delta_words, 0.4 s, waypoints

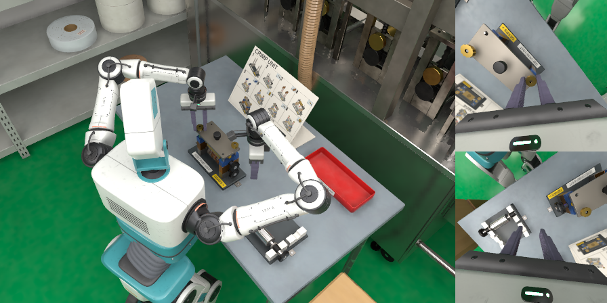R 99 1195 902, 0 100 0, 3 0 100, 46. L -106 1243 1154, 1 100 0, -100 1 -4, 29. Base. Camera 1422, 0 77 64, 100 0 0

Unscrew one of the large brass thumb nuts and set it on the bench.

R away 1 L near 1 ccw 49 close 29 B500500500
